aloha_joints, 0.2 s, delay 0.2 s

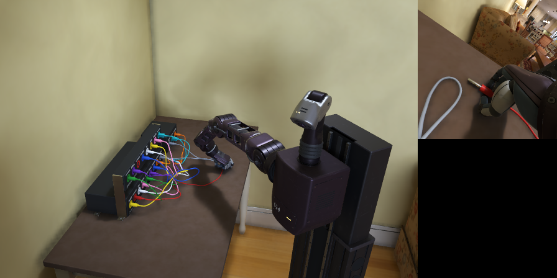R joints -10 91 -78 46 141 -68 155, -30 -654 -2, -12 -15 -98, -78 62 0, 14, tips 14 21 91, 14 58 92, 5 37 62, -8 34 55, -18 33 50. Torso joints 631. Base. Camera 768 763 1054, -39 -78 -48, -90 44 1
[-0.180, 1.581, -1.370, 0.797, 2.466, -1.192, 2.705, 0.17, 0.014, 0.021, 0.091, 0.014, 0.058, 0.092, 0.005, 0.037, 0.062, -0.008, 0.034, 0.055, -0.018, 0.033, 0.050, 0.631, 0.000, 0.000, 0.000]

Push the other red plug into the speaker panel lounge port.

[-0.178, 1.579, -1.368, 0.789, 2.473, -1.204, 2.713, 0.02, 0.015, 0.031, 0.091, 0.015, 0.053, 0.092, 0.005, 0.037, 0.063, -0.008, 0.034, 0.055, -0.018, 0.033, 0.050, 0.631, 0.000, 0.000, 0.000]
